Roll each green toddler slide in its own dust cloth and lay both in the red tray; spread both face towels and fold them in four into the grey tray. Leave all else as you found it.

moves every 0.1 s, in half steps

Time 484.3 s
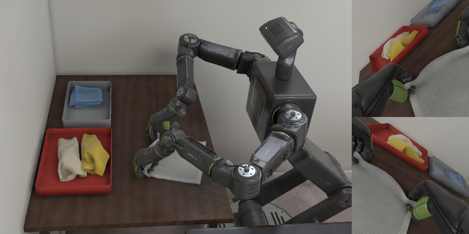C534 R498781623502599490400502502006t516541621i521560624m504564624r487562622l472564610e526711702 L488779573504599510597499477005t517459621i521440624m504438624r487439622l472438609e566731509

R503502501t501512496r500498500l501498500 L504500500l500502500
Rt500507498i500495499l500498500 Lt499501501m500501501r500502500l500502500
Rt501512495i499491497m500497499r500498500l500498500 Lt500495499i500505499m500503500r500502500
R505500502t501511495i499491497r500498500l500498500 L504502500t500493498i500506498
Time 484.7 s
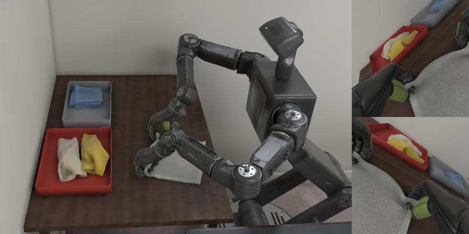C534 R498781623502599490400502502003t516543621i521560624m504561623r487560622l472561610e526711702 L489779573504599510597499477004t516459622i521441625m504439624r487442622l472440609e566731509

Rt502517492i499488496m500495499r500498500l500498500 Lt501486494i500510496m500505498r500502500l500502500
Rt502518492i500487496m500495499 L504502500t501486494i499511496m500505499
R503500501t502520490i500485495m500494499r500498500 Lt501483493i499512496m500505499
Rt503522489i500484494m500493498l500499500 Lt502478489i499516494m500506498r500501500
R504500500t503523488i499483494r500498500l500498500 L504502500t503476488i500517494m500507498r500501500l500501500
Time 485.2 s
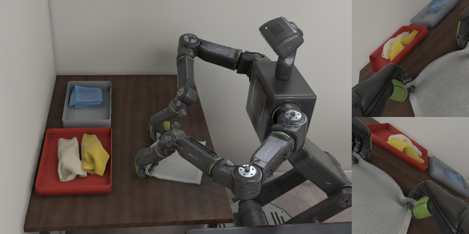C534 R498781623502599490400502502001t517544621i522560625m504559624r487557622l472559610e526711702 L489779573504599510597499477001t517457622i521442625m504442624r487444622l472442609e567731509

Rm500493498r500498500 Lt503476487i499518493r500502500l500502500
R504500500i498482493l500498500 L504500500t502475487i499518493m500507498
Rt503524487i499482493m501492497r500498500 Li499519493r500502500l501502500
Rt503525487 Lt503475487m501507498
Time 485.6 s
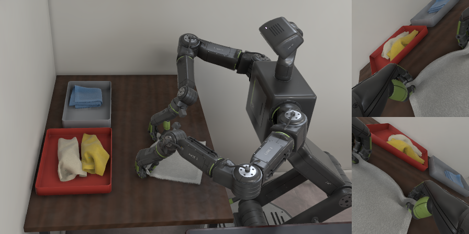C534 R499781623501599490400502502000t516544621i520560625m504558624r487555622l472557610e526711702 L489779573504599510597498477000t517457622i522442625m503444624r487446622l472444609e567731509

Rl500499500 Lt502474486i498520492m501507497r500502500l500502500
Lm501507497l500502500
Ri498481493m500492497 Lt501473486
Rr500499500 Lt501473486r500501500
Rt503525487l501499500
Rt503526487i499481492 Lm500507497
Rm501491497
Rt503526486i499480492r500499500 Li495520492
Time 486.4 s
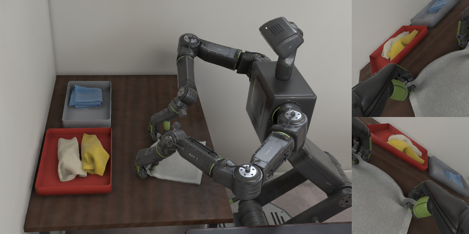C534 R499780623501599490400502502000t516544622i521560625m504558625r487554622l473555610e526711702 L489779573504599510597498478000t518456622i524442626m504446624r487448622l473446609e567731509

Rl500499500 Lr500501500l500501500
L503502501i496521491
Lt503473486i499522491
hold
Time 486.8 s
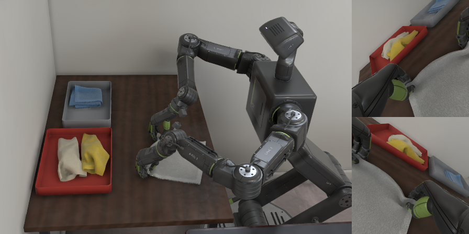C534 R499780623501599490400502502000t515544622i519560625m505558625r487553622l473555610e526711702 L490779573504599510597499477000t516456622i516441626m503447623r487449622l472447609e567731509

hold
Lm501507497
Lt501473485i501523490l500501500
Lr500501500
R503498501 L503498501
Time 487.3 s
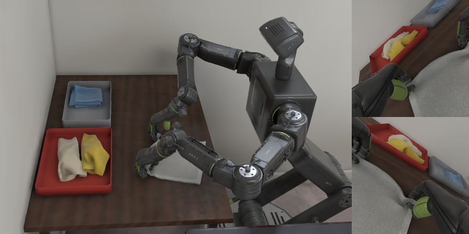C534 R499780623501599490400502502000t515544622i519560625m505558625r487553622l473555610e526711702 L490779573504599510597499477000t517456622i516441626m504447624r487450622l472448609e567731509

R504488500 L504488498i504523491
R504474500499500503500t504527486 L504472498501500502500
R507458501m500491496e506472504 L505456502
R510450502499500503500 L510450502499500503500t501474486
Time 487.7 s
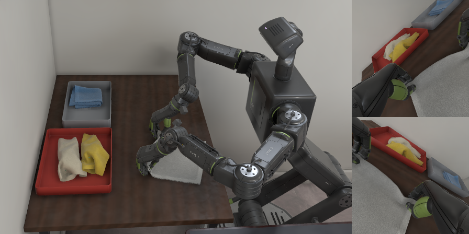C534 R499777623501599490400501502000t515544622i519560626m505558625r487553622l473555610e527707702 L490775572503599511597499477000t519456622i520441626m504447624r487450622l472448609e568729508

R512448501i500479492r500499500 L513448500499500503500t499481491i500518493m500504498
R520450500502500504500 L520448500t497489496i500514496m500501500
R528452498502500504500l500499500 L528450498501500502500
R536456497500500504500 L536456497502500504500e525478482
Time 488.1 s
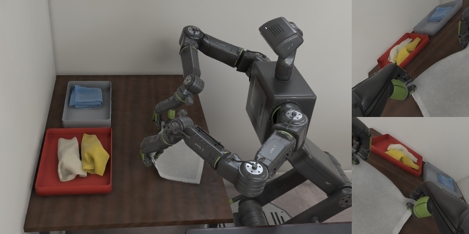C534 R503765622498599490400498502000t514544622i517560626m504557625r487552622l473554610e529701702 L494763572502599511597501477000t520457623i521441627m504447624r487450622l472448609e570725506

R540468497500500504500m501490496 L540468497m501502499r500501500l500501500
R544480495499500507500 L545480497500500504500t497487495
R548490495501500511500t505528485i503478491 L550488495502500508500
R551496496501500513500r500499499 L553496496502500508500m500502499
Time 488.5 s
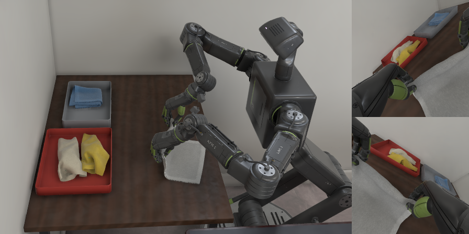C534 R511760621493599490400494502000t514544622i517560626m504557625r487552622l473554610e529697700 L502759571498599511597505478000t520457623i521441627m504447624r487451622l472449609e578723501

R548504495500500513500 L550504495502500508500
R545514497500500513500r500499500 L547514496502500508500
R540528497501500511500 L540528497503500507500
R538538496501500511500 L537538499503502507500
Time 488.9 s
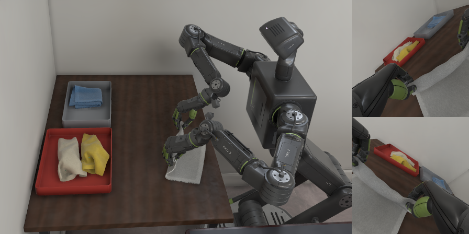C534 R522763620482598490402483502000t516544622i520560626m505557626r487552622l473554610e528697692 L513762569490599513597512478000t520457623i521441627m504447624r487451622l472449609e588725497

R534542498500500509500 L534540498501502506500
R530536499499500507500 L530536499500500504500
R522530501501500506500 L524528500502500504500
R513520500 L516518501
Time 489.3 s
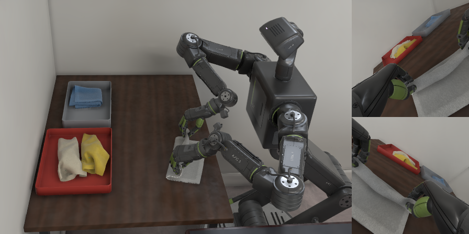C534 R527771619476597490403476502000t516544622i520560626m505557626r487551622l473554610e525702683 L519770569486598514596517478000t520457623i521441627m504447624r487451622l472449609e595727495

R507508501 L507508501
hold
R501498502498500501500
L501498502
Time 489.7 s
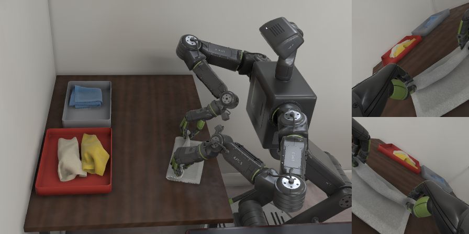C534 R528773619476597490403476502000t516544622i520560626m505557626r487551622l473554610e525703681 L520771569487598515596517477000t520457623i521441627m504447624r487451622l472449609e596728494

hold
hold
R510506502 L505504502
R516512501 L510510502
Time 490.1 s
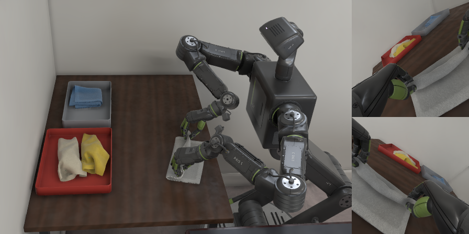C534 R529774619476597490403476502000t516544622i520560626m505557626r487551622l473554610e525704681 L520772569487598515596517477000t520457623i521441627m504447624r487451622l472449609e596728494

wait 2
R501498502 L501498502
hold
Rm500490495
Rt502520490i500482493m500492496r500501500l500501500 Lt497492497i500511496m500501500r500498500l500498500
R501498502501500497500t500503498i500493497m500498498r500506500l500506500 Lt496502500i500504498m500496501r500492500l498493500
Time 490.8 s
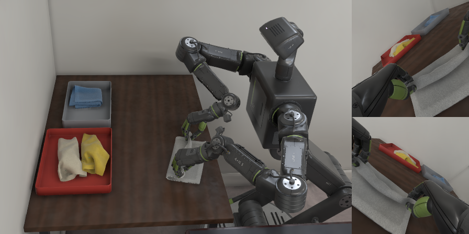C534 R530775619476597490403476502000t516544622i521560626m504557626r487552622l473554610e525705679 L521773569487598515596517477000t520457623i521441627m504447625r487451622l472449609e597728494

Rt499491502i500499499m500502500r500508500l500508500 L501498502499500498500t495508501i500499498m500493501l500489500
R501498502500500496500t498487502i499502499m500505500r500508499l500508500 Lt495510501m500493500r500492500
Rt498485502i500505500m499507500r500508500l500507500 L501496502499500498500t496512501i500494499m500491500r500491500l500493500
R501496502498500496500t499490501i500506500r500506500l500506500 L501496502498500496500t499508500i500495500m500495500l501494500
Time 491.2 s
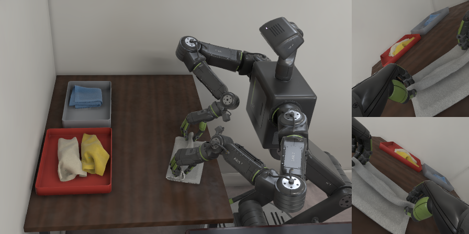C534 R530775619479597490402479501019t514529624i521563625m504563625r487563622l473564610e525704681 L521773569488598514596515477017t515469625i521438625m504437625r487439621l472437609e596728494

R501496502500500496500t500494500i500506500m500506500r500507500l500507500 L501494502498500496500t500507500i500493500m500494500r500491500l501492500
R499496503500500496500t501497500i500505500m500505500r500506500l500506500 L501494502498500496500i500495500m500496500
R501494502499498494500t501495500i500506500m500506500r500507500l500507500 L501494502t500506500i500493500m500494500r500493500l500493500
R501492502499498494500i500505500 L501492502498502496500m500495500r500495500
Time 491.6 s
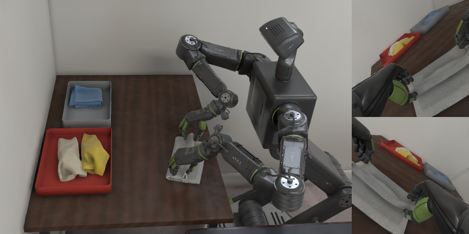C534 R530774619483598490401483501031t515524624i521570625m504570625r487571622l472573610e525704683 L521772568491599513597512477030t515476624i521430625m504431625r487430622l473428609e595728495

R500488504502496495500t500494500i500506500m500506500r500506500l500506500 L501488502498504496500t500507500i500493500m500493500r500493500l500493500
R501484506502494495500t500495500i500505500 L500482500498504496500
R502478508501494493500t500493500i500507500m500507500r500507500l500507500 L498478496497504497500t500507500i500493500m500493500r500493500l500493500
R502476508501494493500i500504500m500504500r500504500l500505500 L500476496497504497500
